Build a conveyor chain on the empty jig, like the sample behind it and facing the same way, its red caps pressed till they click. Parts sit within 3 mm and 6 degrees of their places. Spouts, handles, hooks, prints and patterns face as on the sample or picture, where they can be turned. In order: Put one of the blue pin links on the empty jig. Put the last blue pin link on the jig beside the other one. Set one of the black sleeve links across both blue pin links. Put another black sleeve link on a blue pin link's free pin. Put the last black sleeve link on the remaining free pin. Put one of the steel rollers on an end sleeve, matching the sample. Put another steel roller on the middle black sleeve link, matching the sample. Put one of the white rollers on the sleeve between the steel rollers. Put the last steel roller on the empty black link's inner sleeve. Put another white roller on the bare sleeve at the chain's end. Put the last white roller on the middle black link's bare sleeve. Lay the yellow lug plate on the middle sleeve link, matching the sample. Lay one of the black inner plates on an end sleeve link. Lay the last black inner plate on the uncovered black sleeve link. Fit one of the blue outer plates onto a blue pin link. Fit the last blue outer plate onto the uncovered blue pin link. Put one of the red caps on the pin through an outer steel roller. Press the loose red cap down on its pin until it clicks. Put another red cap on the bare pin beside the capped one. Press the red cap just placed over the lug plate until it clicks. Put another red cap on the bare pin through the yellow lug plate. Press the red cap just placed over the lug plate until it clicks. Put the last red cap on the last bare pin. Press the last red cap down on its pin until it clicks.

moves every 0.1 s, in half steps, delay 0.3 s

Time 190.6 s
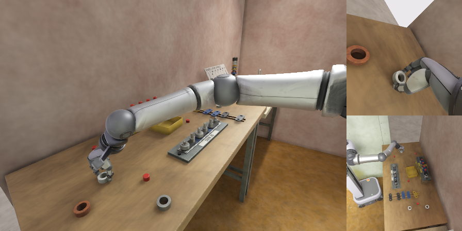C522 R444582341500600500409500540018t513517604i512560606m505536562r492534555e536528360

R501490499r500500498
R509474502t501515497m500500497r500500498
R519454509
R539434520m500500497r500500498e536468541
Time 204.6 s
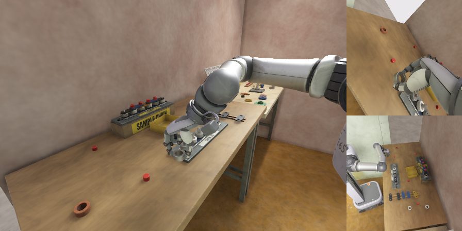C522 R502562339500600500409500541018t513518605i512559605m505538553r491536547e562518396

B494435500
B495439500
B495444500
B496451500
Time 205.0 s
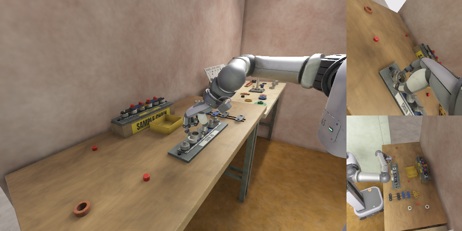C522 R516562365500600500409500541018t513518605i512559605m505538553r491536547e576518421

B497459500
B498469500
B498479500
B499489500
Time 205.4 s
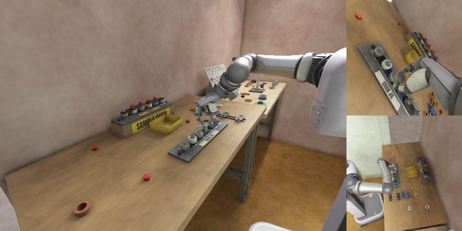C522 R529562386500600500409500541018t513518605i512559605m505538553r491536547e588518443

Rt500514497
hold
hold
hold
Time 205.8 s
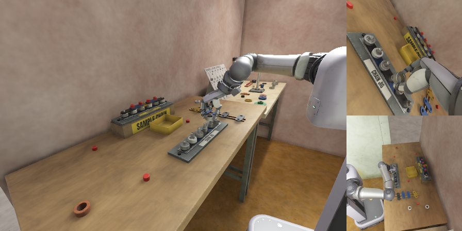C522 R534562395500600500409500541018t513518605i512559605m505538553r491536547e593518452

hold
R503502506
R506502514
R515502531
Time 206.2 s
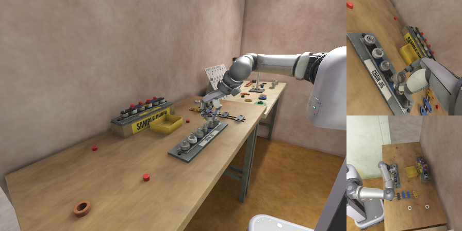C522 R533562395500600500409500541018t512518605i512559605m505538553r491536547e593518452

R522502544
R526506554
R526512554
R521518542
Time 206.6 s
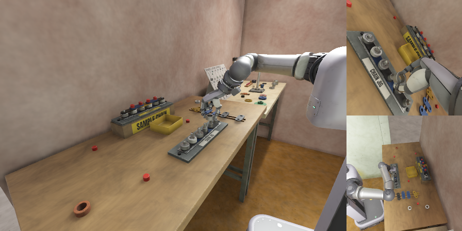C522 R534562397500600500409500541018t512518605i512559605m505538553r491536547e595518453

R512520525
R506516511
Rt500512497i502488497
Rt500508499i502493499
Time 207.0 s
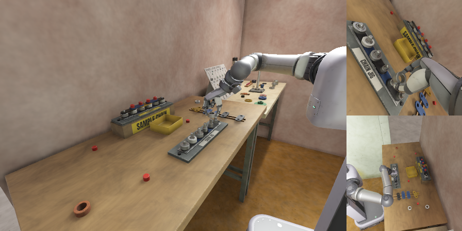C522 R538564406500600500409500541018t512518605i512559605m505538553r491536547e604518458

Rt500506499i502494499r500500501
Ri501494499m500499501
Rr501499501
Rm500499502
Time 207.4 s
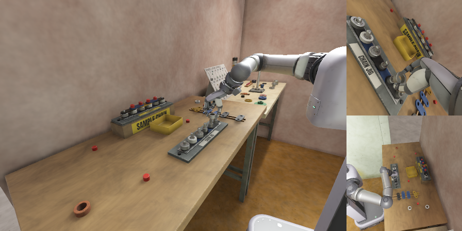C522 R539565407500600500409500541018t512517604i513559605m505538553r491536547e606519459

hold
hold
hold
R496502502
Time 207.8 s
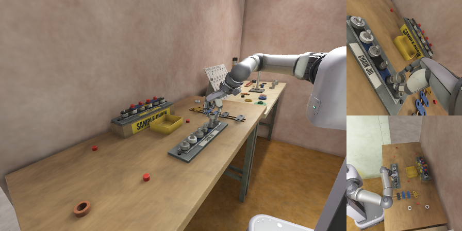C522 R539566407500600500409500541018t512517605i513559605m505537554r492536548e606519459

R493504502e499510501
R492506503e497510497
R493508502
R497512500
R499512499
R500514497t502507499r500500501
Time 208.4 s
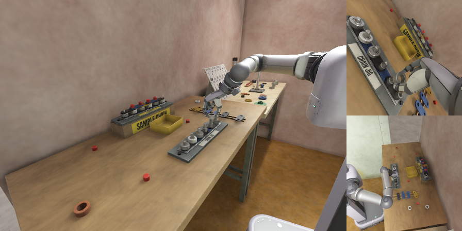C522 R538566408500600500409500541018t512517605i513559605m505537555r492536548e605520459

R500514497
R500514500
R500514500
R500514500
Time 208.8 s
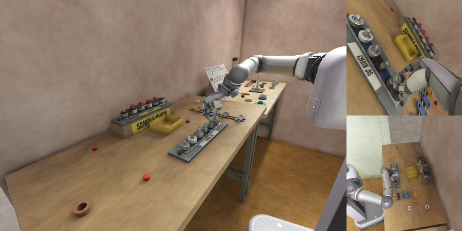C522 R538568408500600500409500541018t512517605i513559605m505537555r492535548e605521459

R501514499t500509498i500492498m500501499r500500499
R500514497t500511498i501490498
R500514497t500512497i501489497m500501498
R499514499t501513497i502487497r500501499
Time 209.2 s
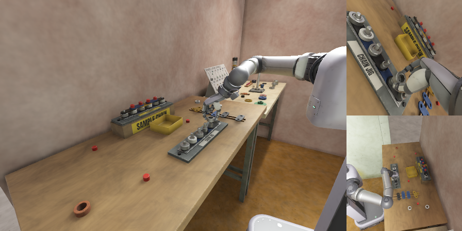C522 R538570408500600500409500541018t513517605i513559605m505537555r492536549e605522459

R500514500t501515497i502486497
R500514500
R501514499t501514497
R501514499i502486496
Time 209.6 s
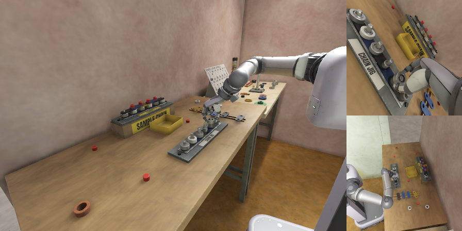C522 R538572408500600500409500541018t513518604i512559605m505538553r492536548e605523459

R501514499
R500514500
R499514499
R499514499
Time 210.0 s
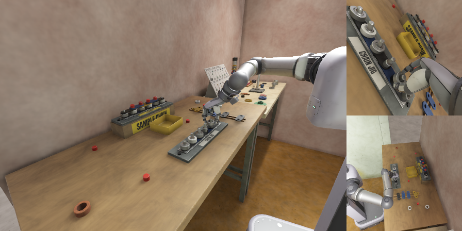C522 R538574408500600500409500541018t513518604i513559606m505538553r492536547e605524459

R500512497
hold
R500506500
R500504500
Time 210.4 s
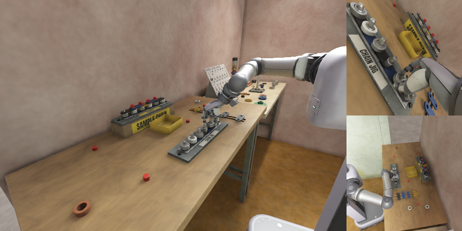C522 R538576408500600500409500541018t513518604i513559605m505538553r492536547e605524459

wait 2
R500502500t501507499i501493499
Rt500501500i500500501
R500500500t500499500i500501500
R500498500t500497500i500502500
R500486500t500496500i500503499
R500472500t500501500i500499500
R502456504t500495500i500506500m500499502r500499502
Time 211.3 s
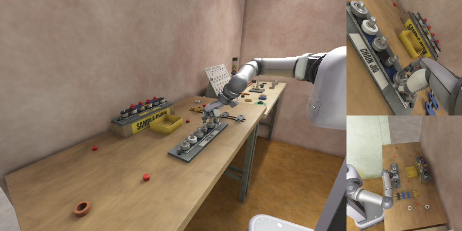C522 R538577408500600500409500541020t513517605i513560606m505538553r492536547e605525459

R501446514t500496500m500500505r500498505e516482509
R502456542m500500505r500498506
R501474572m500500505r500499505
R501490602m500499504r500499503
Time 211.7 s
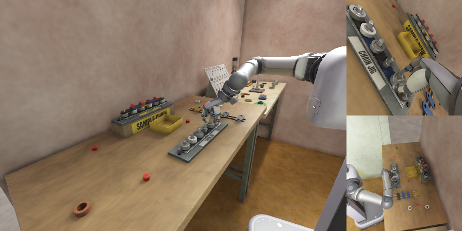C522 R538573408500600500409500541023t513515605i513562606m505538553r492536548e605523459

R502496619m500499504r500500502
R502500630
R504502634r500500501e584506515
R504502634
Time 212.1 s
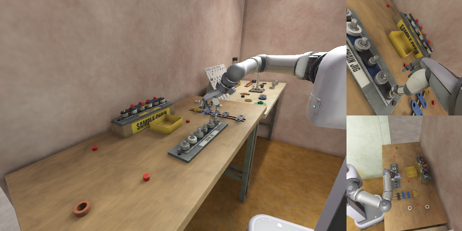C522 R538567418501600500409501541029t513511605i513567606m505537559r492534554e613521462

R504502634
R503500636
R503500636
R504502634501500501500
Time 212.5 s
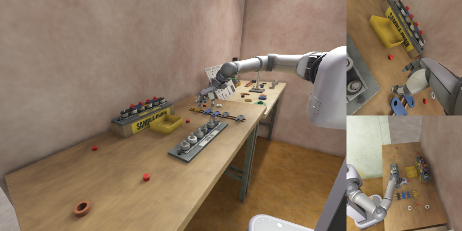C522 R538567440501600500409501541029t513510605i513567606m505537562r492534555e627521465

R502502633
R502502633
R501500634e493504502
R502500633e483506501
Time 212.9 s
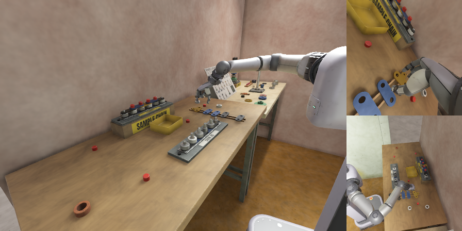C522 R538567463500600500409501541029t513510605i513567606m505537562r492534555e634521465

R502502633e473508500
R504508631
R504514626
R503528606501500501500
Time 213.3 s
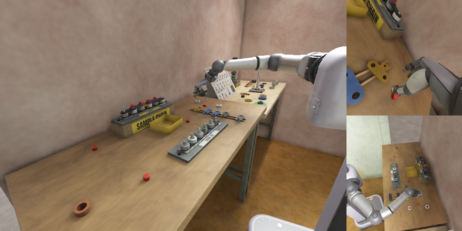C522 R538566485500600500409500541029t513510605i513567606m505537562r492534555e634521465

R503542582
R502544551
R501536525
R499522507
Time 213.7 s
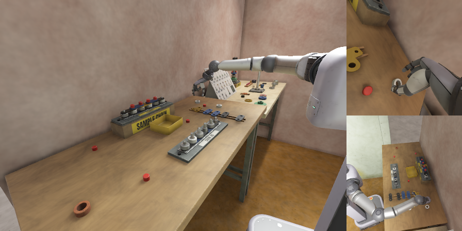C522 R538568506500600499409500541029t513510605i513567606m505537562r492534555e627523465

R500512500
hold
hold
hold
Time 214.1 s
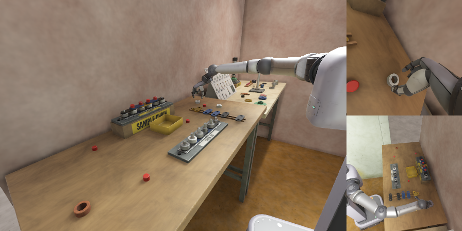C522 R539575513500600500409500541029t513510605i513567606m505537562r492534555e622525464

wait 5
R501500499
hold
hold
hold
R499504499
R499510499
R499518499
R499524499
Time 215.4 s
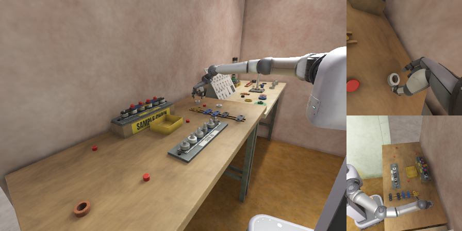C522 R539575513500600500409500541029t513510605i513567606m505537562r492534555e623525464

R499528499
R500528500
R500524500
R499518499t500504500i500496500
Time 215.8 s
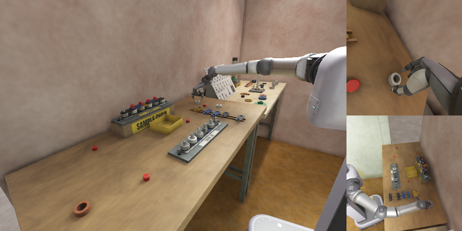C522 R539577513500600500409500541029t513510605i513567606m505537562r492534555e622526464

Rt500505500i500495500
R500506497t500505500i500495500
R501504499t500505500i500495500
Rt500504500i500494500
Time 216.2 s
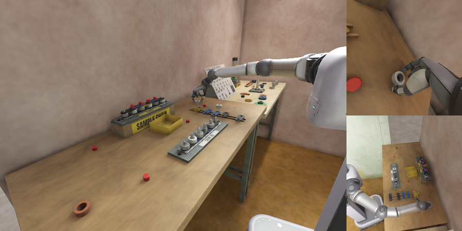C522 R538581513500600500409500541028t513511605i513567606m505537562r492534555e621527464

Rt500504500i500494500
Rt500502499i500497499
Rt500508498i500493498m500500499r500500499
Rt501514497i502488497m500500497r500500497
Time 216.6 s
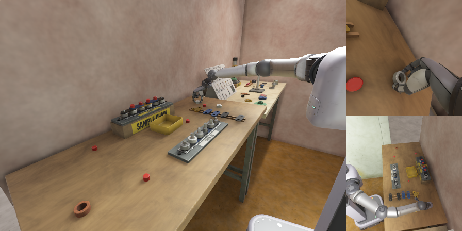C522 R539582513500600500409500541020t513516605i513561606m505537562r492534555e621527464

Rt501515497i502487497
Rt501515497i502486496m500500497
R499496499m500500497r500500498
R499486499r500500498
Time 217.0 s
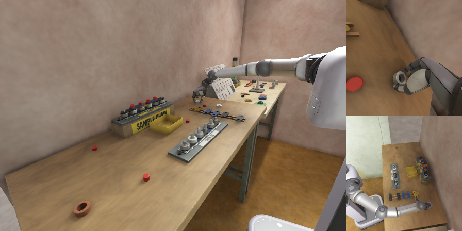C522 R539582513500600500409500541018t513517604i513559605m506537561r492534554e621527464

R499468499m500500497r500500498
R501444499t501510498i501491498r500500498
R501430499t500506499i500494499m500500498r500500498e506482503
R500424497m500501498r500501498
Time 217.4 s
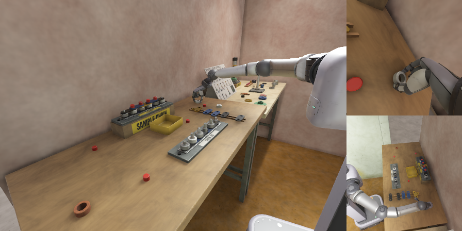C522 R538581513500600500409500541017t513518604i513559605m506537557r492534551e621527464

R500438497m500501499
R500458500
R500478500
hold
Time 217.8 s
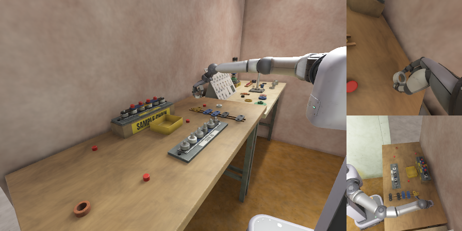C522 R538571513499600500409500541018t513517604i513559605m506537554r492534549e622524464

R500496497
hold
R500500497
hold
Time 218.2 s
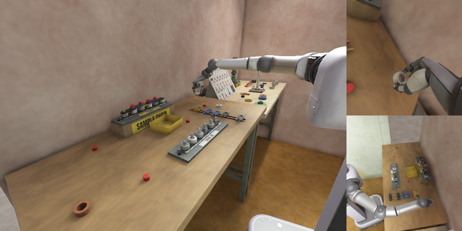C522 R539566513500600500409500541018t513517604i512559605m506538554r492535548e622522464

B500501500
B496508500
B489521500
B482535500
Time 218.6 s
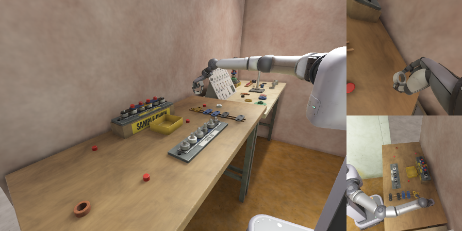C522 R539565513500600500409500541018t513517604i512559605m506538554r492535548e623522464

B478545500
B477548499
B478546499
B481538500
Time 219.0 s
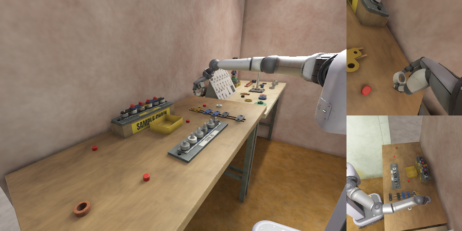C522 R539566501500600500409500541018t513517604i512559605m506538554r492535548e623522455

B487526500
B494512500
hold
hold
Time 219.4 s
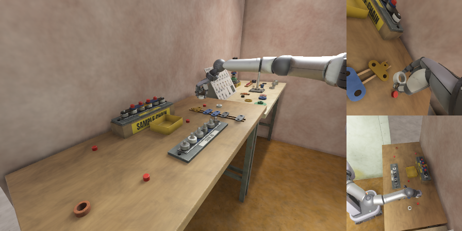C522 R540565480500600500409499541018t513517604i512559605m506538554r492535548e624522433

hold
hold
hold
hold
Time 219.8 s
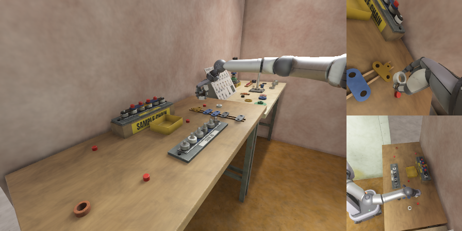C522 R540566479500600500409500541018t513517604i512559605m506538554r492535548e624522430

R501502490
R502500477
R504500452
R507500428
R509502399
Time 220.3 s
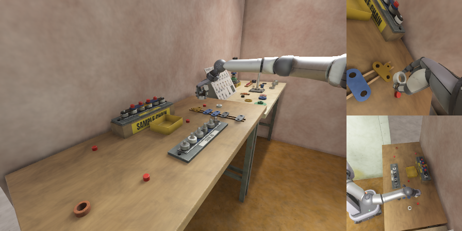C522 R540565479500600500409500541018t513517604i512559605m506538554r492535548e624522430

R511500382t500508499i501492499
R512502372t500510498i501490498r499501499
R512500369t501511498i502489498m500500499
R510502368t501512498i502487497
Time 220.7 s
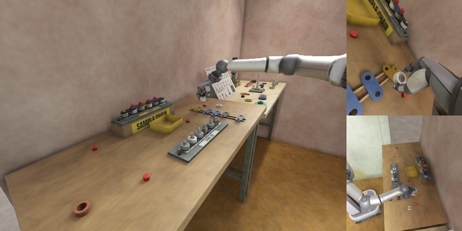C522 R541565469500600500409499541018t513517604i512559605m506538554r492535548e631521431

R510502368t501514497i502486496
R510502368e514504499
R512500372499500499500t501515497e507504501
R511500385e497502500
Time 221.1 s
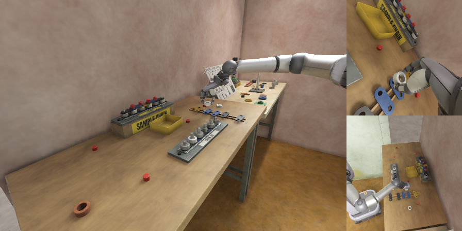C522 R543565448499600501409499541018t512518604i513559605m506538553r491536547e639520431

R509500402e493500502
R506502432
R503504459
hold
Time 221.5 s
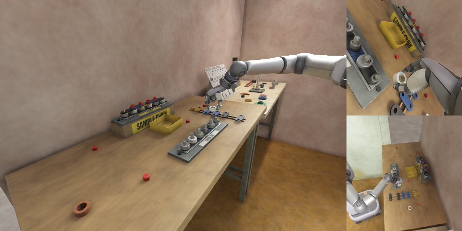C522 R545565427500600500409500541018t512518604i513558605m506538553r491536547e641521431

R500504492
hold
hold
hold
